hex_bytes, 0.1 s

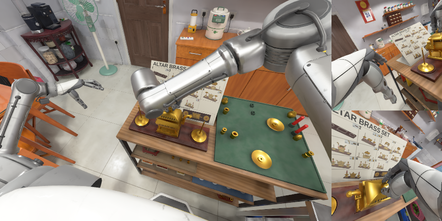R 21 457 385, 0 100 3, 84 -2 55, 13, tips 16 35 134, 26 64 136, 7 64 135, -12 47 60. L -372 475 473, 44 89 12, -55 38 -75, 104, tips 9 10 133, 25 -112 135, 6 -113 135, -11 -113 131. Base. Camera 652, 0 78 63, 100 0 0

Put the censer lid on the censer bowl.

7FC80181980C80580FFEF800800800800800800800800800800800800800800800800800800000800800800800800800800800800800800800800800800
